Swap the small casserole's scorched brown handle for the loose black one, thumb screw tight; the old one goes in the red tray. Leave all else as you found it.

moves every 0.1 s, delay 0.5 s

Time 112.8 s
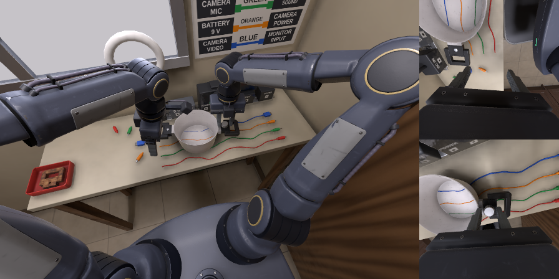C556 R514629354500600500600500508024e569541306 L457615326483598499505499400084e428533263

R499500499500549500500
R500500499500561500500
R500500499500562500500
R500500499500563500500
R500500499500562500500
R500500499500562500500
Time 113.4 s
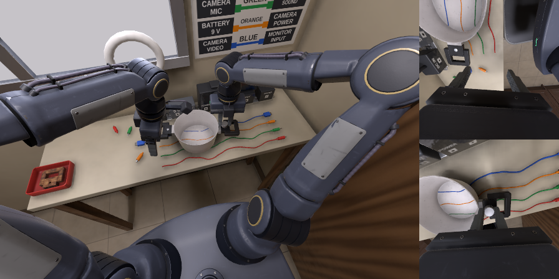C556 R514629354500600500599500486024e568540305 L457615326483598499505499400084e428533263

R500500499500563500500
R500500499500563500500
R500500499500562500500
R500500499500561500500
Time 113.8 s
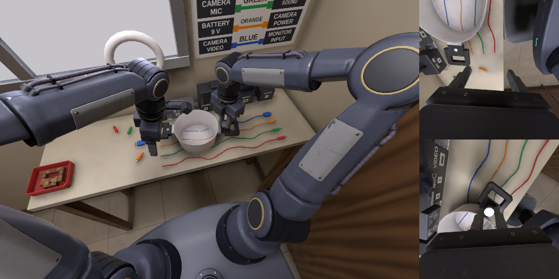C556 R514629354500600500552500415024e565538304 L457615326483598499505499400084e428533264

R499500499500563500500
R499500499500563500500
R499500499500562500500
R500500499500562500500e498499500
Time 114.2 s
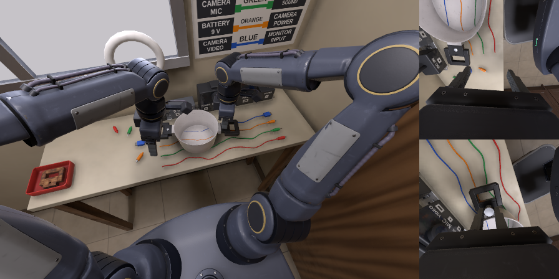C556 R514629354500600500468500405024e563537302 L457615326483598499505499400084e428533263

R500500499500562500500
R500500499500563500500
R499500499500563500500
R499500499500562500500
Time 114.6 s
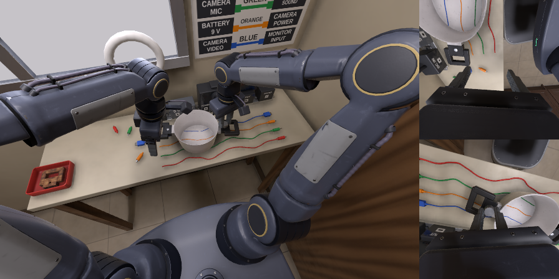C556 R514629354500600500406500465024e560536301 L457615326483598499505499400084e428533263

R499500499500562500500
R499500499500562500500
R499500499500562500500
R499500499500563500500
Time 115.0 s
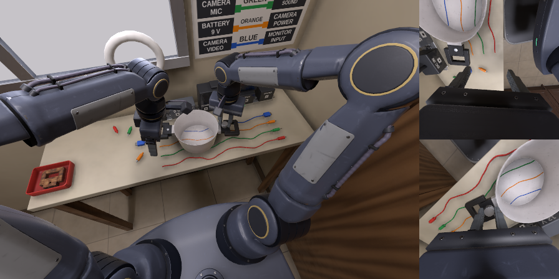C556 R514629354500600500414500550024e559535300 L457616326483598499505499400084e428533263

R499500499500559500510
R499500499501539500500
hold
R500500499500503500500
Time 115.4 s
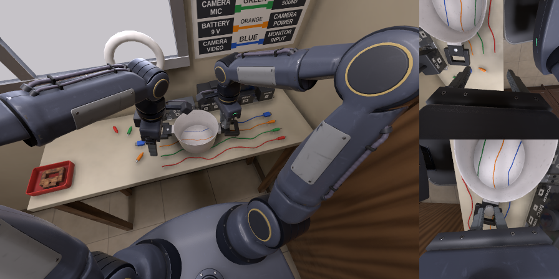C556 R514629354500600500483500598024e557534299 L457616326483598499505499400084e428533264

hold
R500499499
R500499499500495500500
R500499499500475500500
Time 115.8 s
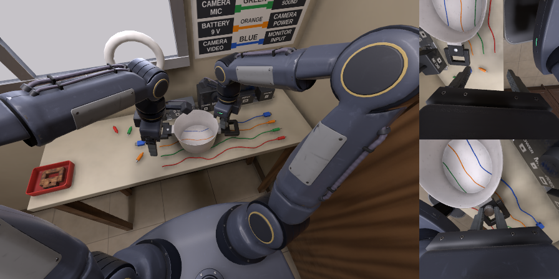C556 R514629354500600500548500588024e556533299 L457616326483598499505499400084e428533264

R500499499501453500500
R500499499501440500500
R500499499500438500500
R500499499500438500500e507504505
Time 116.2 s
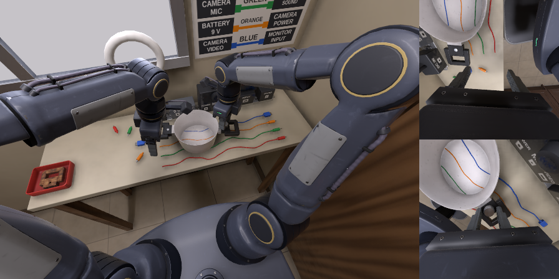C556 R514629354500600500548500588034e556533299 L457615326483598499505499400084e428533263

R500499499500438500500
R500500499500437500500
R499500499500437500500
R500499499500438500500
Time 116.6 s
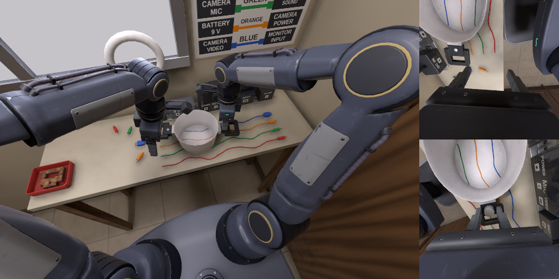C556 R514629354500600501485500599034e557534299 L457615326483598499505499400084e428533263

R500499499500437500500
R500499499500438500500
R500500499500438500500
R500499499501438500500
